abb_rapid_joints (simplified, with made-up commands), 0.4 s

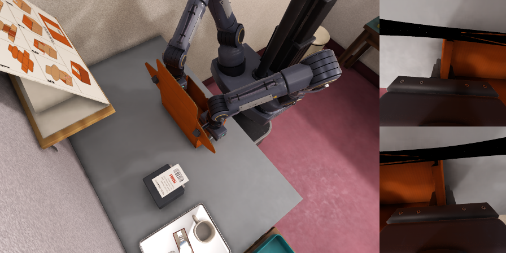R joints -21 31 -1 93 -20 64 30, 464 -97 848, 0 1 -100, 1 -100 -1, 13. L joints -13 26 -1 96 -22 64 24, 464 163 847, 1 0 -100, 1 -100 0, 9. Torso joints 359. Base. Camera 779 392 1685, -29 -33 -90, -82 57 5
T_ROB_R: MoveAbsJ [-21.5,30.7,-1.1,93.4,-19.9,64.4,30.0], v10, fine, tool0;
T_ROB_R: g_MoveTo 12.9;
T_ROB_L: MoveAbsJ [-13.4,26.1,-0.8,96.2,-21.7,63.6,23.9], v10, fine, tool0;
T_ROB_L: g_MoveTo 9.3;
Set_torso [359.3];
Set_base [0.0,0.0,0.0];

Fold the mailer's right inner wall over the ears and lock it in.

T_ROB_R: MoveAbsJ [-21.6,30.7,-1.2,93.8,-20.0,64.1,30.3], v10, fine, tool0;
T_ROB_R: g_MoveTo 11.9;
T_ROB_L: MoveAbsJ [-13.3,26.2,-0.8,96.2,-21.7,63.7,23.8], v10, fine, tool0;
T_ROB_L: g_MoveTo 7.1;
